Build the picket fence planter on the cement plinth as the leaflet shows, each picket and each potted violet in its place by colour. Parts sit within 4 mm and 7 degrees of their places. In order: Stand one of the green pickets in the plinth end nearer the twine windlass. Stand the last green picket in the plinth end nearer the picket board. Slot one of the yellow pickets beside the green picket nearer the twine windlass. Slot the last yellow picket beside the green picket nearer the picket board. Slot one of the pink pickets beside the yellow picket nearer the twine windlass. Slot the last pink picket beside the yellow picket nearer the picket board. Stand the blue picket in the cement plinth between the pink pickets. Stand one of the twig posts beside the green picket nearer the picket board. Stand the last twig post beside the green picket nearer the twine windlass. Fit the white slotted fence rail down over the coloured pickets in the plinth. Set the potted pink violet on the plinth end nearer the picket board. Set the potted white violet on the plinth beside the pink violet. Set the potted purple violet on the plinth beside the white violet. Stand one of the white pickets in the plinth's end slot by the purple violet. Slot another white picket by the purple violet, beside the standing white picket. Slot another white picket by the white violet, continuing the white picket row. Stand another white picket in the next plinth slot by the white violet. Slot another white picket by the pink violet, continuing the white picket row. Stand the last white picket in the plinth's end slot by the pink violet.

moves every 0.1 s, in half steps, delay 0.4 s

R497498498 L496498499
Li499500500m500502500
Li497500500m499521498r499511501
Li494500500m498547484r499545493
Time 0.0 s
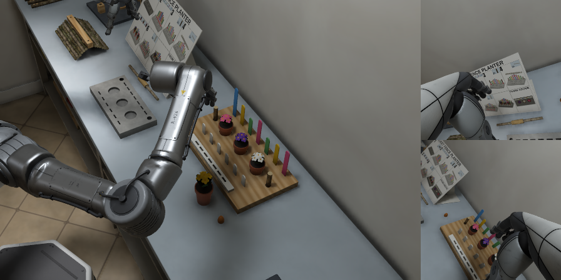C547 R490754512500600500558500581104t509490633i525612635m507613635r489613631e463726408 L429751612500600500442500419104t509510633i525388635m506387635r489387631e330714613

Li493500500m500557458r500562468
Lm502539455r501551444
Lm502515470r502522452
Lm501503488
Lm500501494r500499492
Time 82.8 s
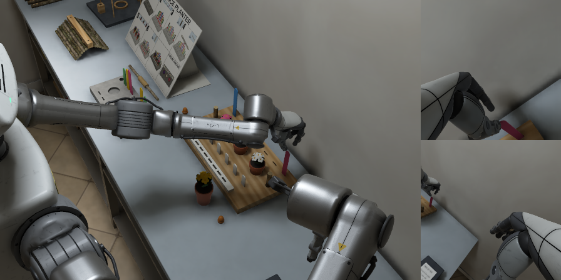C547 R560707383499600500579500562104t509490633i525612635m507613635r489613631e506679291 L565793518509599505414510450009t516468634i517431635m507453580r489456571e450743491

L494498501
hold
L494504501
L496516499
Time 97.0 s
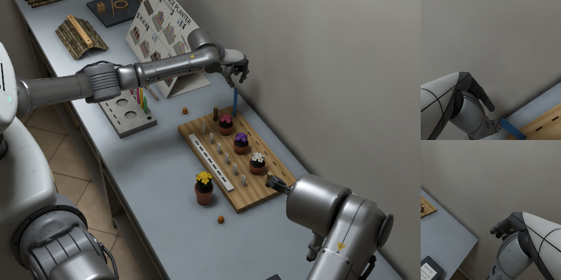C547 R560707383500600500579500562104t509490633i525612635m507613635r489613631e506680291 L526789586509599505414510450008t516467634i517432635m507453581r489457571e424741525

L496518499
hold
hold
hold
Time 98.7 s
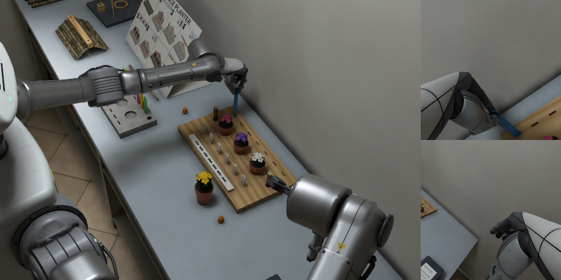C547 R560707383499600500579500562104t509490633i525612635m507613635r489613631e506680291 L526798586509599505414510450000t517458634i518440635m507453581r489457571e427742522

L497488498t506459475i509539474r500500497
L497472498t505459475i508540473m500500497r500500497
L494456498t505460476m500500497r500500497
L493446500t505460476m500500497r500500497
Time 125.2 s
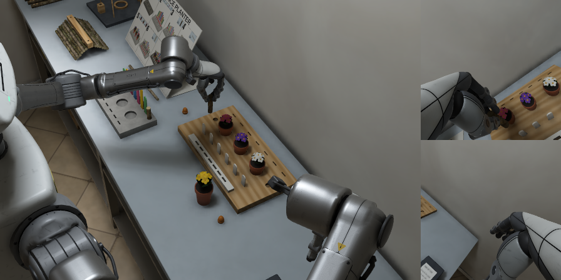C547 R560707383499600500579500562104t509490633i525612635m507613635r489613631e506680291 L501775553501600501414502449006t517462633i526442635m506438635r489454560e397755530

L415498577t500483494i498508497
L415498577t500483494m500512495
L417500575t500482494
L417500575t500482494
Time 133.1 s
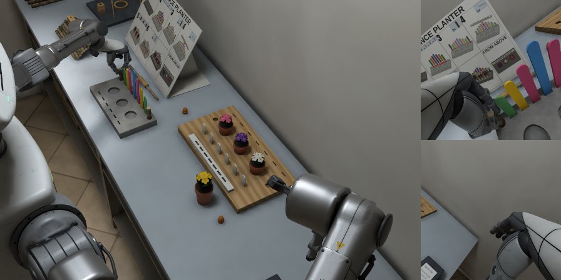C547 R560707383500600500579500562104t509490633i525612635m507613635r489613631e506679291 L418816631503600499414502448005t516462634i527443635m507438635r489454560e368744541

L498492499t499504500i500495499m500496499
L498474499t499508500i500486499m500492499r500502505
L498458496t498510501i499485500m500490500
L498446496t499506500m500494500r500501507
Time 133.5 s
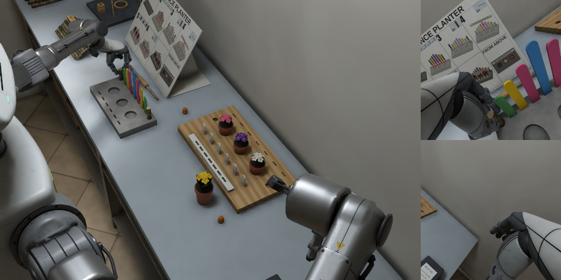C547 R560707383500600500579500562104t509490633i525612635m507613635r489613631e506679291 L418816631503600499414502448009t516464634i527442636m507436636r489454560e368744540

L503434492t500501500r500501506
L513416482499500502500r500501505
L528412466r500501503
L543422449
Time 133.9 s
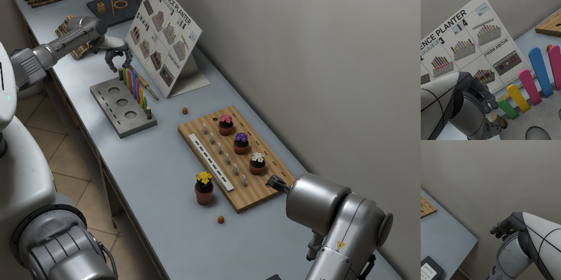C547 R560707383500600500579500562104t509490633i525612635m507613635r489613631e506680291 L418812631503600499414502448027t515472634i527430635m507428635r489455564e365744540

L556444432r500500501
L564468421499502502500
L571486415
L573496415
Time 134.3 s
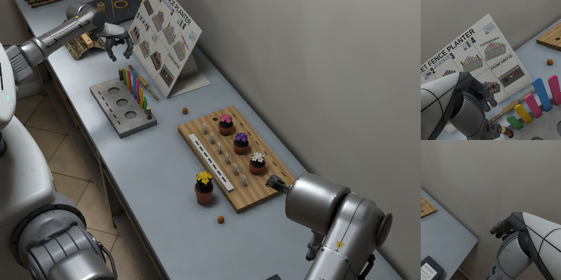C547 R560707383500600500579500562104t509490633i525612635m507613635r489613631e506679291 L422796628502600499415501448031t515473634i526426635m507426635r489457570e356742540

L572498417497500500500
L571500415
L569498417499502502500
L571498415
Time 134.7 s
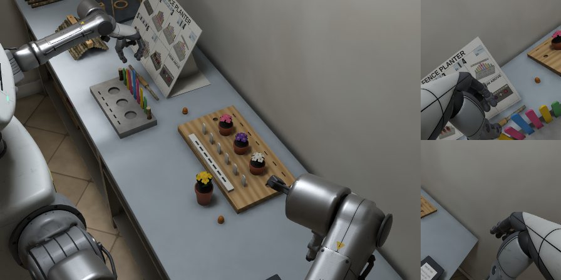C547 R560707383500600500579500562104t509490633i525612635m507613635r489613631e506679291 L435788612501600499414500448031t515473634i526426635m507426635r489457571e351745538

L572498417499502502500
L572498417
L569500417499500502500
L569498417499502502500
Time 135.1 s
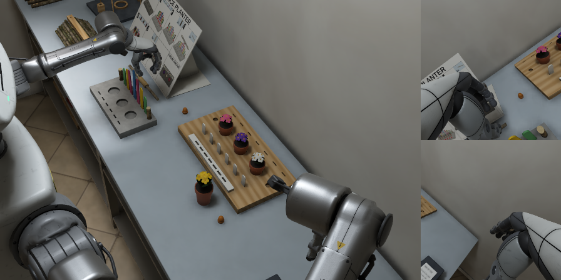C547 R560707383500600500579500562104t509490633i525612635m507613635r489613631e506679291 L451788594500600498414499449031t515473634i526426635m507426635r489457571e356751535

L569498417499502502500
L571498415
L569502417499500502500
L569504417
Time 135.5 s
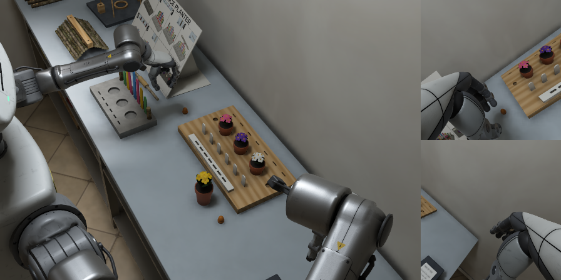C547 R560707383500600500579500562104t509490633i525612635m507613635r489613631e506679291 L466788576498600498414498449031t515473634i526426635m507426635r489457571e365757533

L567518420499502502500
L561540428
L549562441
L531578458500500500500
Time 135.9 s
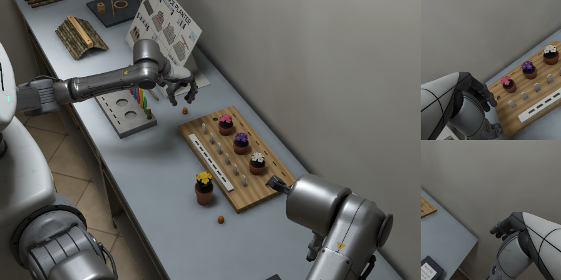C547 R560707383500600500579500562104t509490633i525612635m507613635r489613631e506679291 L482788558497600497414496450031t515473634i526426635m507426635r489457571e378761529

L516580475
L506564489e503514482
L498540499e500506493
L494518501
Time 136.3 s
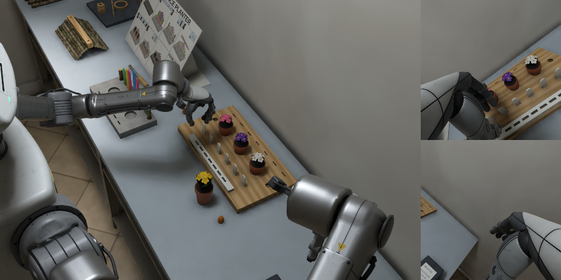C547 R560707383499600500579500562104t509490633i525612635m507613635r489613631e506679291 L496796542496600497413495450031t515473634i526426635m507426635r489457571e390767522

hold
L497498500
hold
hold
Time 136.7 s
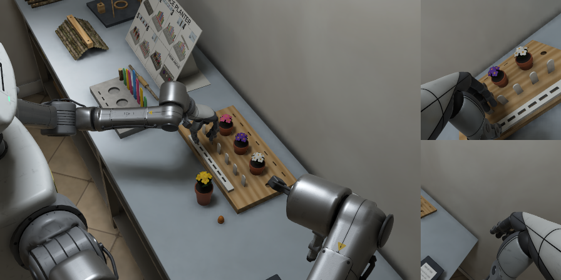C547 R560707383500600500579500562104t509490633i525612635m507613635r489613631e506679291 L499810539495600497414494450031t515473634i526426635m507426635r489457571e392770517

hold
L495498504
L494498505
hold
hold
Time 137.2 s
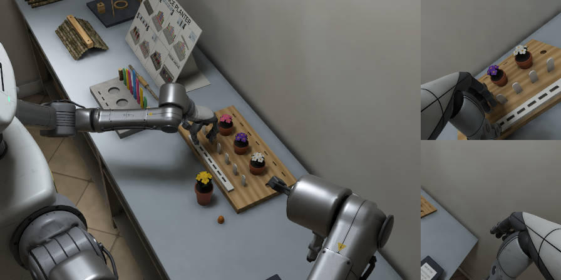C547 R560707383499600500579500562104t509490633i525612635m507613635r489613631e506679291 L499810539496600497413495450031t515473634i526426635m507426635r489457571e391771517

L498518499
L498538499
L498550499
L497552500
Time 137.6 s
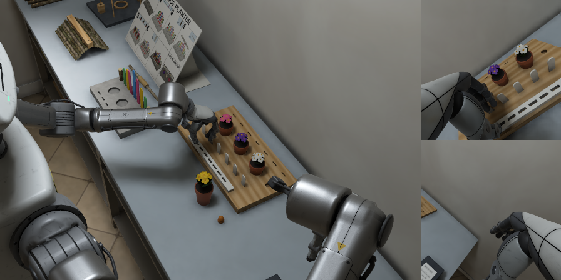C547 R560707383500600500579500562104t509490633i525612635m507613635r489613631e506679291 L498810539496600497413495450031t515473634i526426635m507426635r489457571e391771517

L497544500
L497530500
L496514499
L496504499
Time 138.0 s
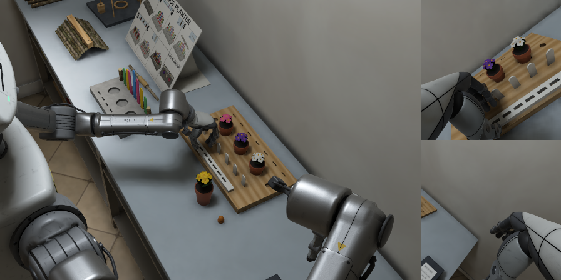C547 R560707383499600500579500562104t509490633i525612635m507613635r489613631e506679291 L498819539495600497413494450031t515473634i526426635m507426635r489457571e391772515

Li500501500
hold
Lt500499500m500501500
Lt501496500i500505500m500504500
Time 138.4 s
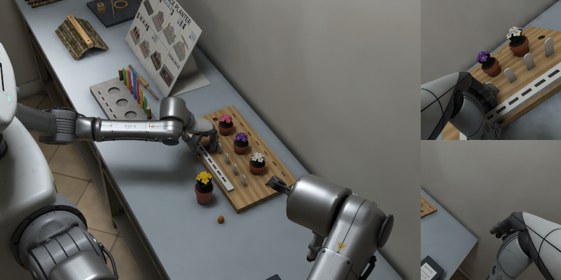C547 R560707383500600500579500562104t509490633i525612635m507613635r489613631e506679291 L498825539496600497413495450031t515473634i526426635m507426635r489457571e391774513

Lm500504500
Lt501497500i500505500m500504500
Lt500497500i500505500m500504500
Li500505500m500504500
Lt500502500i500506500m500505500
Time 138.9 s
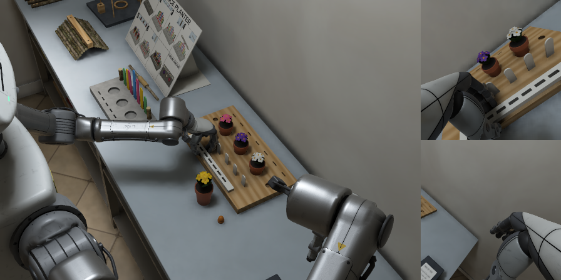C547 R560707383499600500579500562104t509490633i525612635m507613635r489613631e506679291 L498825539496600497413495450028t515471634i526427635m507428635r489457571e391774512

Lt501492498i499504499m500503499
Lt503473491i498511496m499510495r500500497
Lt505458481i497517492m499516491
L497496500t505457479i496521491m499519490r500500497
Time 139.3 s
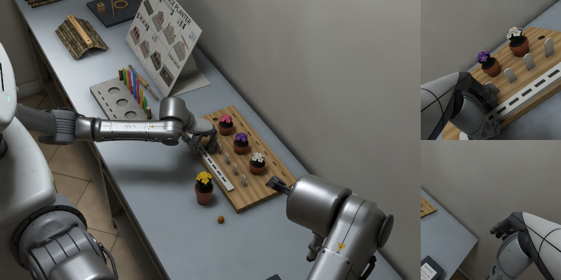C547 R560707383499600500579500562104t509490633i525612635m507613635r489613631e506679291 L498825539496600497413495450020t515469634i526432636m507432635r489457571e391774512

L497480500t505458479i496523490m499521489r500500497
L499456502t505458479r500500497
L495430504t505458479r500500497
L490410510t505458478i494521491r500499497
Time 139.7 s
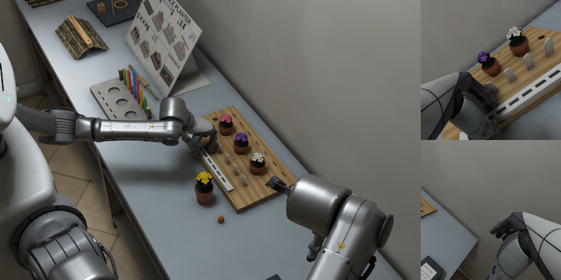C547 R560707383499600500579500562104t509490633i525612635m507613635r489613631e506679291 L498825539496600497413495450016t516466633i526434635m507434635r489457569e391774512

L484400518499500502500t506457478r500499497
L476398525t506457478r500499497
L466406539498498503500t506458479r500499498e490458547
L455418551t506458478r500499498
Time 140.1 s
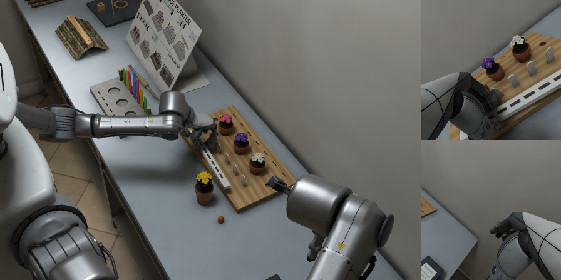C547 R560707383499600500579500562104t509490633i525612635m507613635r489613631e506679291 L498816539496600497413495450015t516466634i528436635m510434635r489457565e391772515

L443436563t506458478r500499499
L435456574499500502500t506458478r500499499
L429476579t506458479
L427488581499500502500t506458479
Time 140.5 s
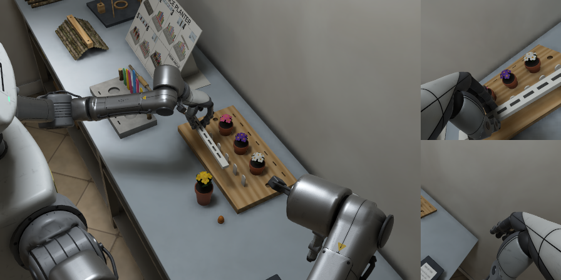C547 R560707383499600500579500562104t509490633i525612635m507613635r489613631e506679291 L493796545495600497414494450016t516466634i524435635m509434635r489455561e388766523

L427496581t506458479
L427498581499498502500t506458479
L427498581t506458479
L427498581t506458479
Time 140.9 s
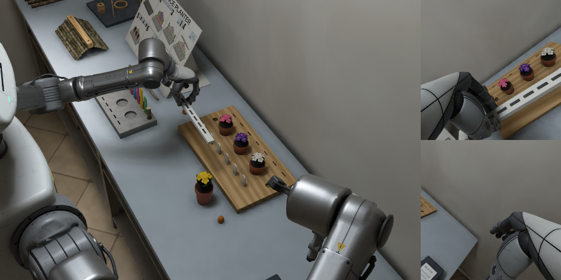C547 R560707383499600500579500562104t509490633i525612635m507613635r489613631e506680291 L481786560494600496414493450015t516466634i524435635m509434635r489454560e379759531

L427498581500500503500t506458479
L426500579t506458478
L429498579t506458478i498521491m496522488
L429498579500498500500t506458478
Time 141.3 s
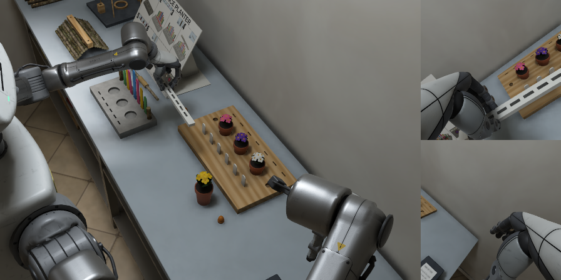C547 R560707383499600500579500562104t509490633i525612635m507613635r489613631e506680291 L465786577493600495414492449015t516466634i524435635m509434635r489454560e367754535

L429498579t506458479m497521489
L430498577t505458479
L433498573t505458479m502520490
L439502565499500502500t505458479m506518492
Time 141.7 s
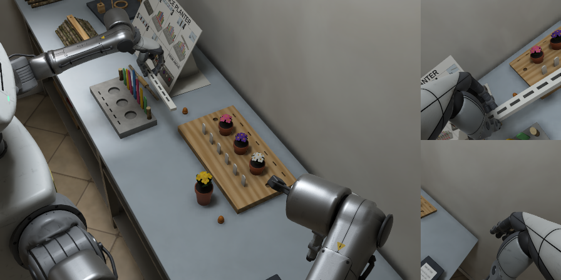C547 R560707383499600500579500562104t509490633i525612635m507613635r489613631e506680291 L450786595492600495414490449015t516466633i524434635m508434635r489454560e359748538

L459514542t505458479m505518491
L480522520502498501500t504458479m503520490
L494516505t504459479m501521489
Lt504459479
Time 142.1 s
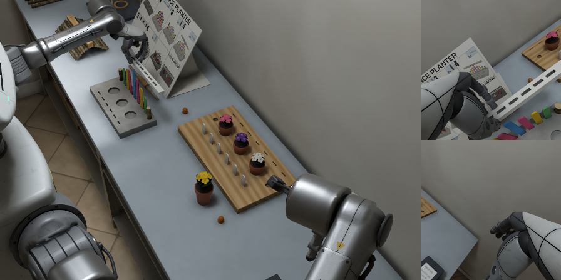C547 R560707383500600500579500562104t509490633i525612635m507613635r489613631e506680291 L435786612492600494415490449015t516466634i524434635m500435634r489454560e356742541

Lt504458479
L497498498t504458479m504519490
Lt503458479
L498498499t503458479
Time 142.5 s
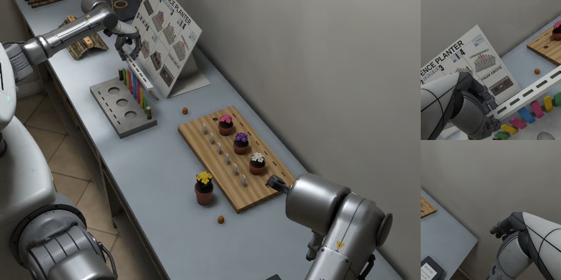C547 R560707383500600500579500562104t509490633i525612635m507613635r489613631e506679291 L430790618491599494415489448016t516466633i525434635m505434635r489454560e357741541

L500498497t503458479m502520489
L501498496t503458479
Lt502459479m500521489
Lt502458479
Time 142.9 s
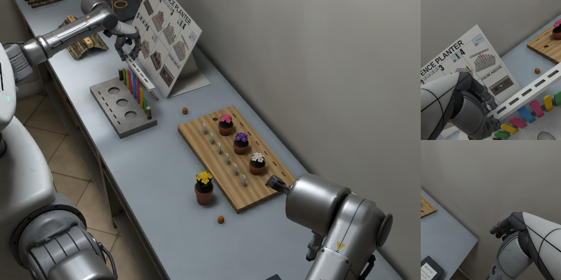C547 R560707383500600500579500562104t509490633i525612635m507613635r489613631e506680291 L430790618491599494415489448015t516466634i525434635m504434635r489454560e357741541

Lt502458479
Lt503458479i497520492
L497500498500498497500t503458479m494521489
L494504498500494493500t503458479m494522489
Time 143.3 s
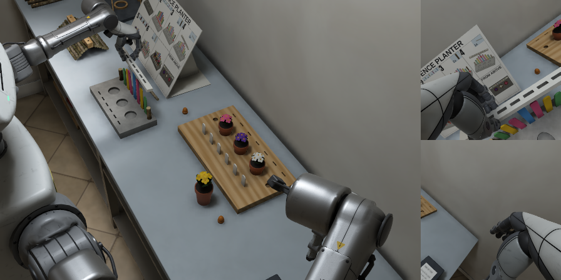C547 R560707383500600500579500562104t509490633i525612635m507613635r489613631e506679291 L430790618491599494415489448015t516466634i525435635m511434635r489454560e357741541

L492506497500492493500t503458479i496519492m493522488
L494508498501494496500t503458479m497522489
L497506498t503458479m501520490
L497508498t503458479m494522488
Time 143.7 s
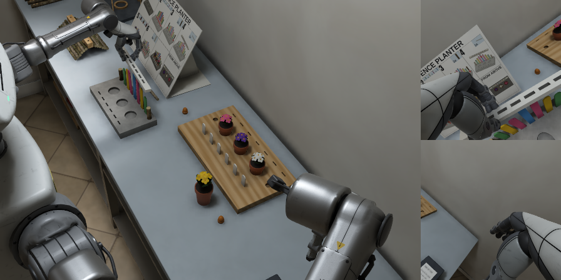C547 R560707383500600500579500562104t509490633i525612635m507613635r489613631e506679291 L430790618492599494415490448015t516466634i527435635m512434635r489454560e357741541

L498508499t503458479
L498508499t503458479m497522488
L498506499t504458479
L497508498t504458479
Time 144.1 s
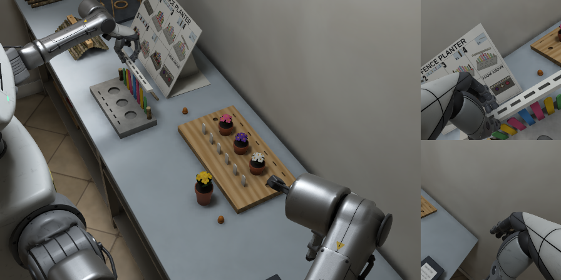C547 R560707383500600500579500562104t509490633i525612635m507613635r489613631e506679291 L429792618495600494417493444015t516466634i527435635m509434635r489454560e355743540

L497506498t504458479m504519490
Lt503458479i496520492
Lt503458479m504520490
Lt503459479m501521489
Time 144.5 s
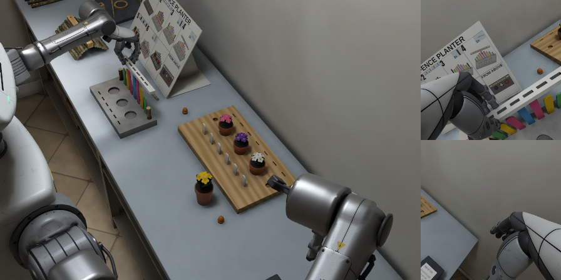C547 R560707383500600500579500562104t509490633i525612635m507613635r489613631e506679291 L429794618495600494417493444015t516466634i527435635m501434635r489454560e355744539

L500498497t503459479
Lt503459479
Lt503459479m499522489
L494500498501498498500t503459479
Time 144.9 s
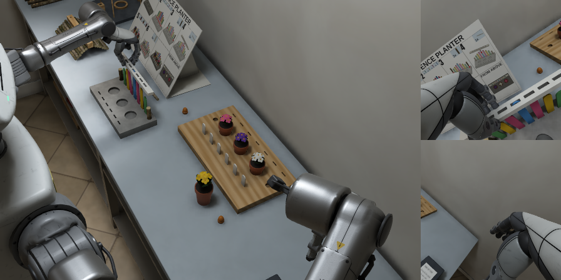C547 R560707383500600500579500562104t509490633i525612635m507613635r489613631e506679291 L429795618495600494417493444016t516466633i527435635m505434635r489454560e355744539

L491502496502494497500t503459479
L489502492504490495500t503459479m497522488
L490502493t503458479
L495504496501498498500t503458479
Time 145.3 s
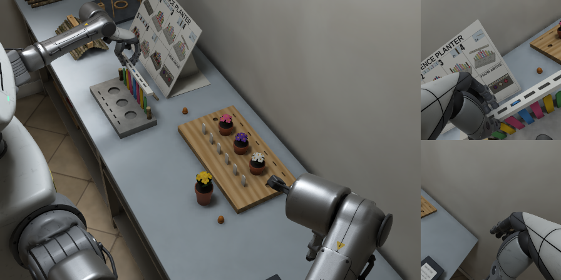C547 R560707383500600500579500562104t509490633i525612635m507613635r489613631e506679291 L429795617495600494417493444015t516466633i527435635m507434635r489454560e355745539

L498506499t503458479
L498508499t504458479
L498508499t504458479m494522488
L497508498t504458479
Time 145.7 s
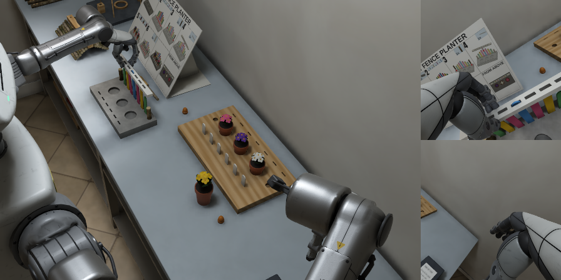C547 R560707383500600500579500562104t509490633i525612635m507613635r489613631e506679291 L428796617498600496420496440015t516466634i527435635m512434635r489454560e352747537

L497508498t504458479
L497506498t504458479m502520490
L498504499t504458479i495521491
Lt504458479
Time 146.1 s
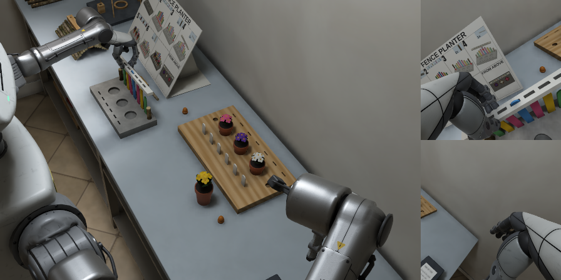C547 R560707383499600500579500562104t509490633i525612635m507613635r489613631e506679291 L428798617498600496420496440015t516466634i527435635m509434635r489454560e352747537

Lt504458479m498521489
Lt504459479
Lt504458479
Lt504458479
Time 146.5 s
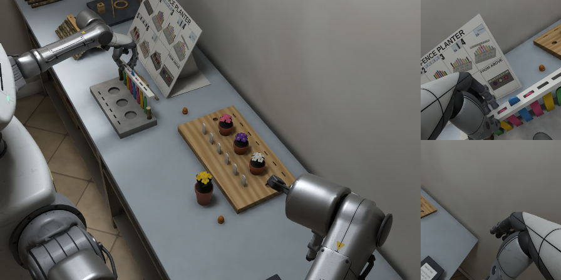C547 R560707383500600500579500562104t509490633i525612635m507613635r489613631e506679291 L427800617498600496420496440015t516466633i527435635m507434635r489454560e352748536

L503498500501506498500t503458479
L509498502501516496500t503458479
L506502502501514496500t503458479
L503504500501506498500t502458479
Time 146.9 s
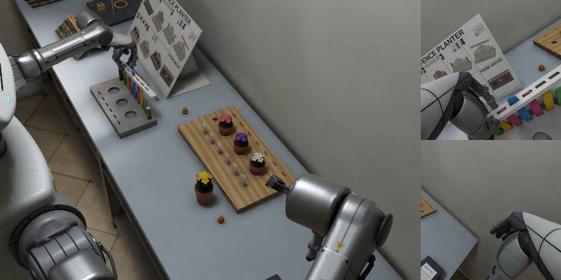C547 R560707383500600500579500562104t509490633i525612635m507613635r489613631e506679291 L427800616498600496420496440015t516466634i525434635m500435635r489454560e352748536

L498506499t502458479i497522490
L498506499t502458479
L498508499t501458479
L500508497t501458479i496522491m506521489
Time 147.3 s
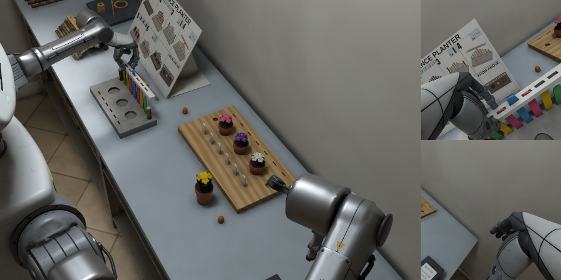C547 R560707383500600500579500562104t509490633i525612635m507613635r489613631e506679291 L429800617500600497415498447015t516466634i525434635m500435634r489454560e353747537

L498508496t501458479
L497508498t500458479
Lt500458479m506522488
L498502499t500459479i494523490m506520489
